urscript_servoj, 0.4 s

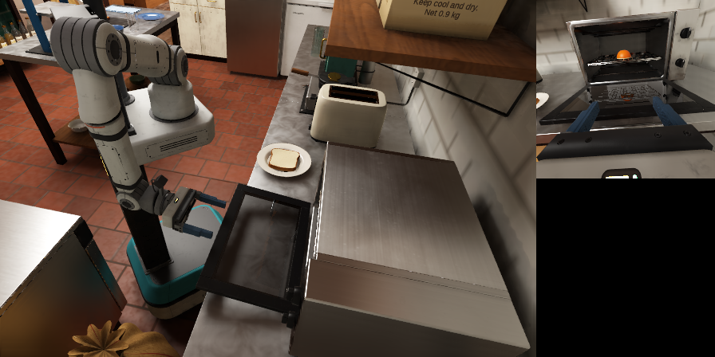R joints 127 59 125 99 82 -4, -13 -455 904, 69 -71 -15, -72 -70 0, 96. Torso joints 567. Camera -214 -952 1525, 44 60 -67, 83 -55 5
servoj([2.2226, 1.0323, 2.1822, 1.7274, 1.4317, -0.0767])
rq_move(32)
set_torso([0.567])

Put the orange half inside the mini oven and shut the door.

servoj([2.2307, 1.2028, 2.0699, 1.7048, 1.4834, -0.1364])
